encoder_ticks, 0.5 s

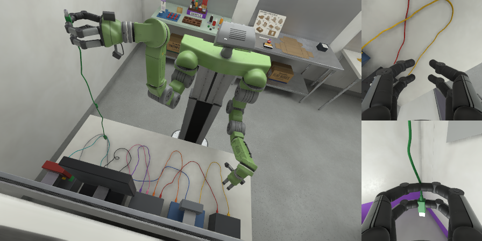R joints 16 71 59 48 97 106 58, 489 -512 847, 42 -91 2, 91 42 0, 0, tips 19 -7 129, 18 4 130, -18 12 129, -18 -13 129. L joints 5 -8 83 40 116 150 73, 529 244 134, 3 4 -100, -77 64 0, 28, tips 19 22 146, 18 -22 146, -18 -22 146, -18 22 146. Torso joints 724. Base. Camera 893 -119 1124, -59 -2 -81, -23 96 14
2230,2852,2723,2594,3157,3252,2711,0,19,-7,129,18,4,130,-18,12,129,-18,-13,129,2104,1960,2997,2502,3369,3753,2875,28,19,22,146,18,-22,146,-18,-22,146,-18,22,146,724,0,0,2048

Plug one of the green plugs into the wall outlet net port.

2230,2852,2723,2594,3157,3252,2711,0,18,15,111,18,-28,98,-18,-20,102,-18,20,102,2104,1960,2997,2502,3369,3753,2875,29,19,23,146,18,-22,146,-18,-22,146,-18,22,147,724,0,0,2048
